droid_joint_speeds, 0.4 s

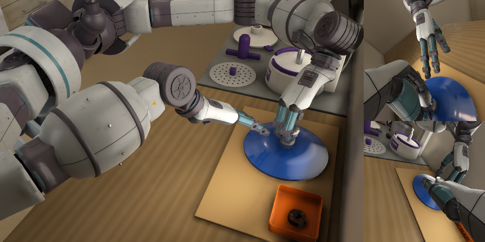R joints -37 112 91 131 87 -63 27, 616 -171 67, 1 -1 -100, 77 64 0, 35, tips 73 128 92, 38 177 120, 6 190 126. L joints 132 25 -79 80 120 -79 -52, 778 -55 85, 0 -1 -100, 30 95 -1, 39, tips 23 -28 153, 30 -87 155, 6 -87 155. Torso joints 228. Base. Camera 786 -791 676, -29 71 -64, 93 38 -1

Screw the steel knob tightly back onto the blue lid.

[0.00, 0.00, 0.00, 0.00, 0.00, 0.00, 0.00, 0.71, 0.000, 0.000, 0.000, 0.000, 0.000, 0.000, 0.000, 0.000, 0.000, -0.01, -0.06, 0.02, -0.11, 0.07, -0.14, -0.24, 0.80, 0.000, 0.000, 0.000, 0.000, 0.000, 0.000, 0.000, 0.000, 0.000, -0.001, 0.000, 0.000, 0.000]
